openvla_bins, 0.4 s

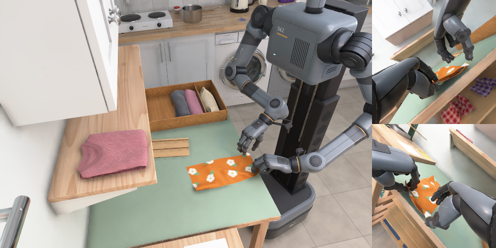R 276 112 1145, -17 84 52, -85 14 -50, 46, tips 17 16 124, 26 78 125, 6 79 125, -13 40 66. L 294 191 1083, -59 56 58, 80 51 33, 0, tips 17 -41 122, 24 -57 124, 6 -56 123, -14 -43 56. Base. Camera 1699, -5 -77 -64

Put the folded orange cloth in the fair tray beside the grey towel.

131 130 128 128 128 129 124 128 128 128 128 128 128 128 128 128 128 128 128 128 128 128 128 128 128 0 128 128 128 128 128 128 128 128 128 128 128 128 128 128 128
